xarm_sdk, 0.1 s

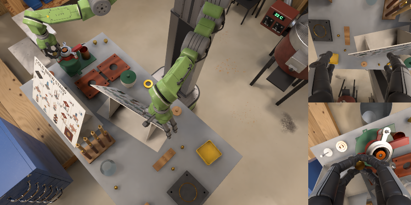R 602 -385 178, -1 0 -100, -95 32 1, 0, tips 19 -2 145, 18 6 146, -18 4 146, -18 -4 146. L 503 331 313, 0 0 -100, 0 -100 0, 126, tips 18 74 147, 18 -74 147, -18 -74 147, -18 74 147. Base. Camera 762 533 1188, -31 -29 -90, -72 70 3
right.set_servo_cartesian([602.3, -384.8, 177.8, 179.7, -0.1, -108.5])
right.set_gripper_position(0)
right.move_thumb(18.9, -2.3, 145.2)
right.move_index(18.4, 6.2, 146.2)
right.move_middle(-18.4, 4.3, 145.5)
right.move_ring(-18.4, -4.3, 146.4)
left.set_servo_cartesian([502.7, 331.2, 313.3, -179.9, 0.1, 0.0])
left.set_gripper_position(850)
left.move_thumb(18.4, 74.0, 146.6)
left.move_index(18.4, -74.1, 146.5)
left.move_middle(-18.4, -74.1, 146.5)
left.move_ring(-18.4, 74.1, 146.5)
base.move(0.0, 0.0, 0.0)

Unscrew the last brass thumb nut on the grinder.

right.set_servo_cartesian([602.5, -385.3, 178.2, 179.6, -0.1, -78.5])
right.move_thumb(18.2, 33.2, 116.4)
right.move_index(18.4, -41.9, 100.2)
right.move_middle(-18.4, -43.3, 100.2)
right.move_ring(-18.4, 44.7, 98.4)
left.set_servo_cartesian([502.6, 331.2, 313.5, -179.9, 0.1, 0.0])
base.move(0.0, -0.2, 0.0)
